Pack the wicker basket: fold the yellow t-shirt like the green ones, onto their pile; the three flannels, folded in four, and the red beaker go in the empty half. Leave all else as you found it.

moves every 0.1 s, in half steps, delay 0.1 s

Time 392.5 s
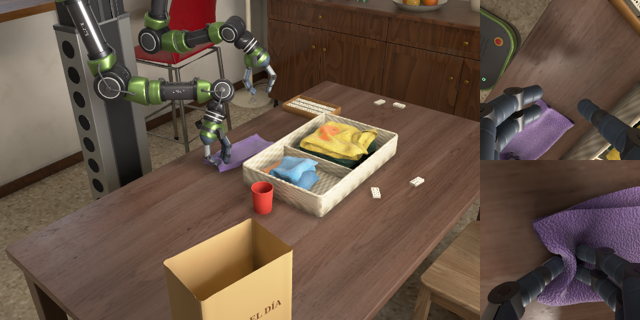C530 R471711609509600503571491570008t500497646i512524647m488520647e393644622 L509678678510599490598488484036t500527645i512474646m488474647e412641725

Rt500523483
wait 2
R496502500i500479492m500475490
R496500500
R496496500
R496492500
R498486502500498500500
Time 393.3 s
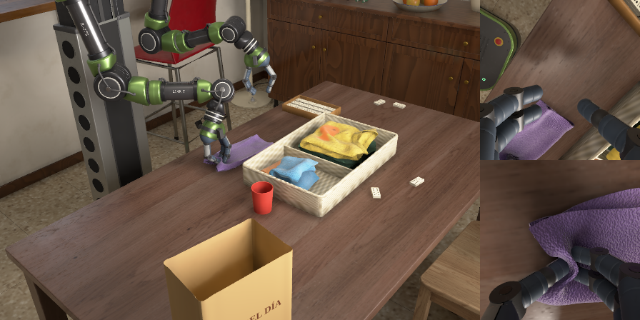C530 R471711609509600503571492570000t500502642i512519645m488517646e393644622 L510678678510599490598488484036t500527645i512474646m488474647e412642726

R498482502502496500500
R498478502502494498500
R500478502502492498500i500480492
R500480502502492498500
R500482504502492498500
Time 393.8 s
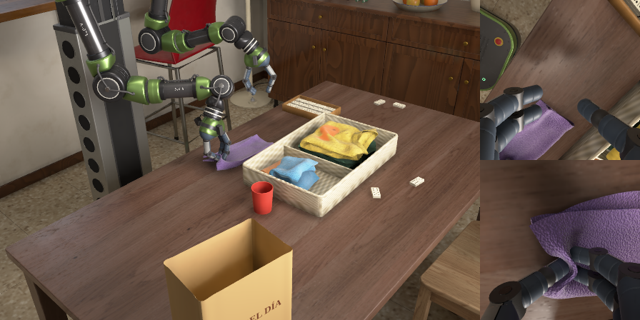C530 R471707609509599504569491572000t500501642i512518645m488517646e392644622 L510678678510599490598488484036t500527645i512474646m488474647e412641726

R500486504502494498500
R500490502502496498500
hold
R498496500
hold
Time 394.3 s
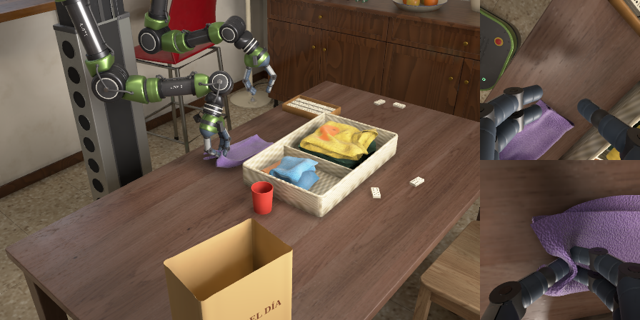C530 R471705610510599506566489574000t500501642i512518645m488517646e391644622 L510678678510599490598488484036t500527645i512474646m488474647e412641726

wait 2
R502492504502496498500
R505482506502492496500
R509468511503488492500
R511456513503484490500
R516444519503480486500
